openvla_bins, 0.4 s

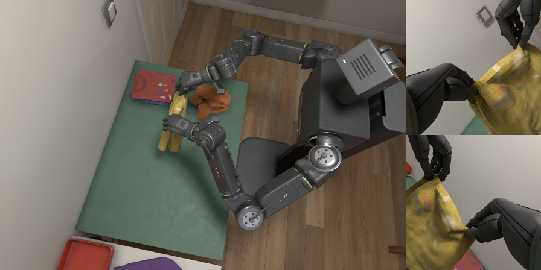R -80 -165 960, -43 37 82, -89 -3 -46, 0, tips 14 32 105, 18 44 106, 1 45 105, -11 39 102, -23 40 92. L -108 -36 909, -38 14 91, 77 60 23, 1, tips 13 -45 103, 16 -59 106, 3 -57 106, -11 -51 102, -23 -52 92. Base. Camera 1155, 7 -36 -93

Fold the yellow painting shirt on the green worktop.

128 129 128 129 128 128 0 128 128 128 128 128 128 128 128 128 128 128 128 128 128 128 128 129 128 128 128 128 0 128 128 128 128 128 128 128 128 128 128 128 128 128 128 128 92 213 128
